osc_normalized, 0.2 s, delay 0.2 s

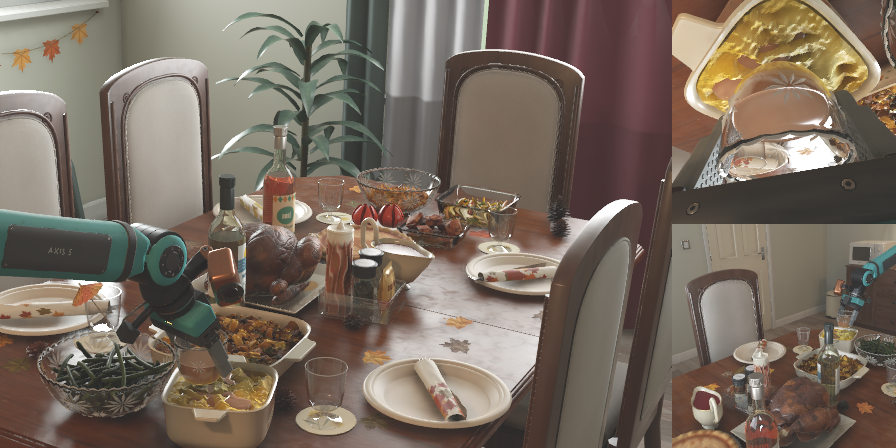R 628 -98 903, 45 -10 -89, 22 98 0, 82. Camera -638 -995 1644, 84 45 -31, 48 -88 4

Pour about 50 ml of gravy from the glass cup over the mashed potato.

[0.266, 0.017, 0.054, 0.000, 0.000, 0.000, -0.30]
